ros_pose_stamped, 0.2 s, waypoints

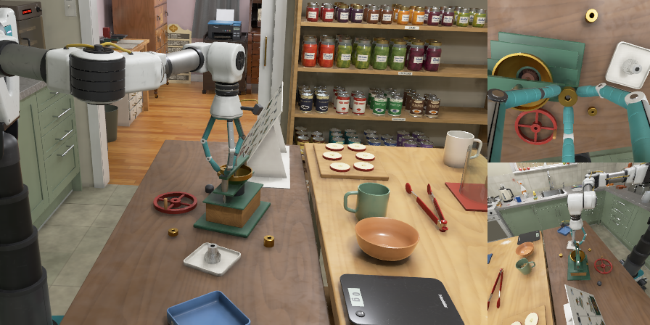R 628 -128 181, 0 0 -100, -73 -68 0, 25, tips 0 -20 199, 15 11 199, -17 9 199. Base. Camera 564 -1395 700, 8 93 -37, 100 -8 3
pose: {position: {x: 0.6275, y: -0.1283, z: 0.1815}, orientation: {x: 0.918, y: -0.397, z: -0.001, w: 0.002}}
gripper: {position: 0.0253}
thumb: {thumb_x: 0.0000, thumb_y: -0.0195, thumb_z: 0.1987}
index: {index_x: 0.0147, index_y: 0.0106, index_z: 0.1987}
middle: {middle_x: -0.0171, middle_y: 0.0093, middle_z: 0.1992}
base: {forward: 0.0000, left: 0.0000, turn_left: 0.000}

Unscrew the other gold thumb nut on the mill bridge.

pose: {position: {x: 0.6266, y: -0.1278, z: 0.1808}, orientation: {x: 0.917, y: -0.399, z: 0.000, w: 0.001}}
gripper: {position: 0.0288}
thumb: {thumb_x: 0.0000, thumb_y: -0.0208, thumb_z: 0.1987}
index: {index_x: 0.0177, index_y: 0.0116, index_z: 0.1987}
middle: {middle_x: -0.0178, middle_y: 0.0101, middle_z: 0.1991}
base: {forward: 0.0001, left: -0.0001, turn_left: 0.000}
